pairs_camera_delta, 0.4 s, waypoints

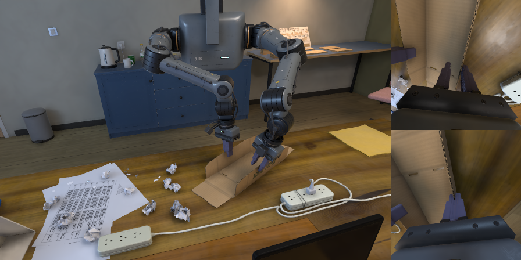R 140 97 1040, 11 92 38, -67 -22 71, 2. L 239 131 935, -18 74 65, 65 59 -48, 27. Base. Camera 624, -4 -89 -45

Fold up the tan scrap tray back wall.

R: position x=+1 y=+2 z=+1 rotation rx=-0.3 ry=+0.1 rz=-0.1 grip=-2 | L: position x=-16 y=-6 z=+17 rotation rx=+3.1 ry=-1.4 rz=+2.3 grip=-1 | base forward=+0 left=+0 turn_left=+0.0
